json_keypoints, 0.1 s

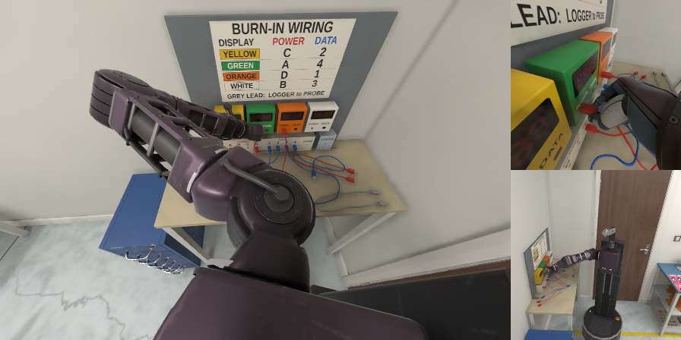R 185 -613 144, 17 -58 -80, -96 -28 0, 2, tips 9 30 103, 13 53 106, 5 38 52, -9 36 47, -18 36 43. Base. Head -78 52. Camera 63 -72 606, 13 -60 -79, -98 -21 0
{"arm": {"points": [164.9, -543.9, 239.8, 195.5, -610.1, 143.9, 174.1, -616.4, 144.0], "thumb": [8.9, 30.4, 103.5], "index": [12.7, 52.7, 105.8], "middle": [5.2, 38.0, 52.3], "ring": [-8.5, 36.4, 46.7], "little": [-18.4, 35.6, 42.7]}, "base": [0.0, 0.0, 0.000], "head": [-1.360, 0.909]}

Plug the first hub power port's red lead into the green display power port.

{"arm": {"points": [170.6, -550.2, 237.5, 201.7, -616.7, 142.1, 182.6, -622.7, 142.1], "thumb": [17.0, 59.2, 88.9], "index": [19.7, 19.1, 87.8], "middle": [5.2, 38.1, 52.3], "ring": [-8.6, 36.5, 46.3], "little": [-18.1, 35.6, 42.9]}, "base": [0.1, -0.1, 0.000]}
